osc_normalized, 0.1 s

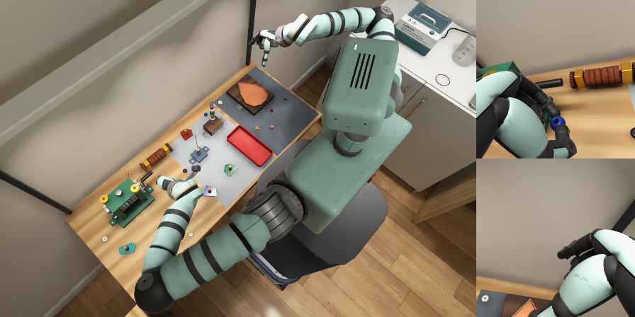R 456 -190 1121, 14 38 -91, 94 -34 0, 60, tips 13 -11 103, 13 88 104, 5 36 62. L 379 305 933, 20 -31 -93, -84 -54 0, 5, tips 15 -25 90, 15 -49 92, 5 -37 59. Base. Camera -21 432 1970, 26 -31 -91, -71 -70 3

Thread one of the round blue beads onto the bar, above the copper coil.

[0.000, 0.000, 0.000, 0.000, 0.000, 0.000, -0.49, 0.000, 0.000, 0.000, 0.000, 0.000, 0.000, 0.000, 0.000, 0.000, 0.037, -0.123, 0.073, -0.003, -0.002, -0.048, 0.92, 0.000, 0.000, 0.000, 0.000, 0.000, 0.000, 0.000, 0.000, 0.000, 0.000, 0.000, 0.000]
